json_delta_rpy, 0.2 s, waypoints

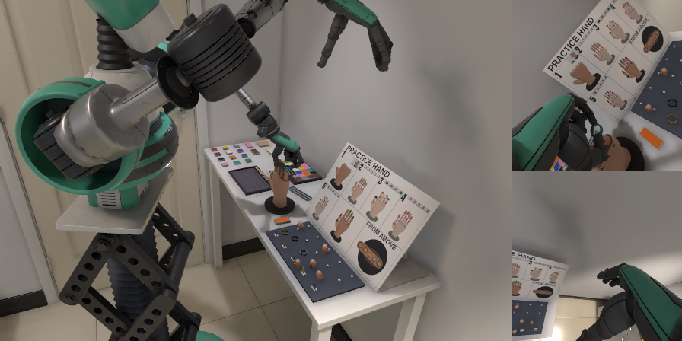R 492 13 630, 0 0 -100, 100 0 0, 96, tips 15 -12 123, 21 106 124, 4 106 125, -13 107 122, -28 104 102. L 393 391 183, 0 0 -100, -100 3 0, 8, tips 18 -31 106, 18 -64 108, 6 -45 63, -10 -43 56, -22 -42 50. Base. Camera 336 -772 792, -4 88 -47, 100 5 1

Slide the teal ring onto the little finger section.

{"right": {"position": {"x": -0.8, "y": 0.6, "z": 0.4}}, "left": {"position": {"x": -4.0, "y": 10.8, "z": -5.4}, "rotation": {"roll": 0.0, "pitch": 0.3, "yaw": 0.7}, "grip": 0.00, "thumb": {"thumb_x": 0.4, "thumb_y": -4.8, "thumb_z": -1.9}, "index": {"index_x": 1.0, "index_y": 3.4, "index_z": -1.7}, "middle": {"middle_x": 0.0, "middle_y": -0.1, "middle_z": 0.0}, "ring": {"ring_x": -0.2, "ring_y": -0.2, "ring_z": -0.3}, "little": {"little_x": 0.7, "little_y": 0.8, "little_z": 0.7}}, "base": {"forward": -0.1, "left": 0.0, "turn_left": 0.0}}
